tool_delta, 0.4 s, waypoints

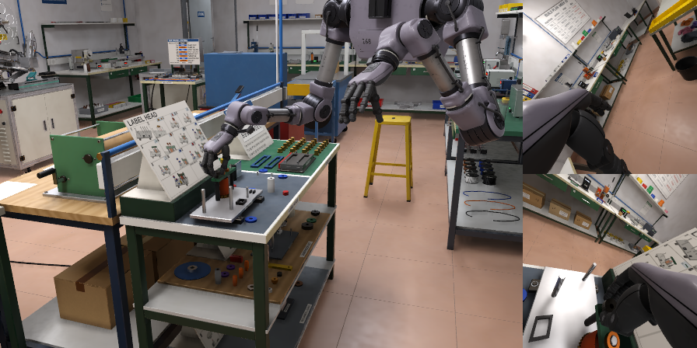R -160 489 1586, -2 100 -3, -81 -3 -59, 19, tips 15 32 124, 22 65 125, 5 68 125, -12 42 56, -28 39 51. L 242 228 1164, 0 98 -21, 84 12 52, 96, tips 15 12 123, 26 -105 124, 5 -106 125, -16 -106 122, -40 -102 103. Base. Camera 1424, -1 30 95, 100 2 0

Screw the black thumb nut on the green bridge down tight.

R497502500499495608485t501521492i499489497m500489496r500500500l500500500 L501500500500500500500 B500500500
